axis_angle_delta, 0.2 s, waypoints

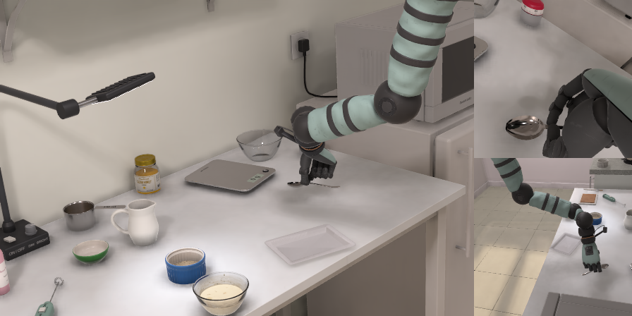R 466 -82 40, 19 16 -97, 19 -97 -12, 0, tips 15 38 108, 21 50 110, 5 44 70, -11 41 62, -27 38 56. Camera -849 1322 865, 70 -62 -36, -68 -73 -8

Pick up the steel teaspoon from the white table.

position: 0.0 0.2 -1.7; rotation: 0.92 0.40 0.03 2.1; gripper: 0.0; thumb: 0.1 0.4 -0.1; index: 0.0 -0.3 -0.2; middle: 0.0 0.0 0.0; ring: 0.0 0.0 0.0; little: 0.0 0.0 0.0
